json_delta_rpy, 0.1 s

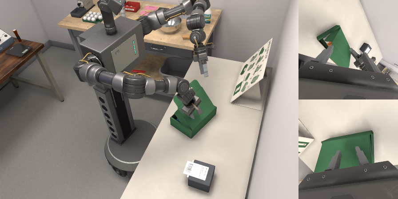R 612 2 150, 10 31 -94, -12 -94 -32, 45. L 566 171 306, 42 -32 -85, 57 -63 52, 90. Base. Camera 1085 -848 1292, -48 50 -72, 79 61 -11

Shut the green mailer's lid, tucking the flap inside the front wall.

{"right": {"position": {"x": 13.3, "y": -10.6, "z": -15.1}, "rotation": {"roll": 1.3, "pitch": -0.9, "yaw": 0.1}}, "left": {"position": {"x": -6.0, "y": -15.6, "z": 1.6}, "rotation": {"roll": -2.4, "pitch": 0.2, "yaw": 2.4}}}
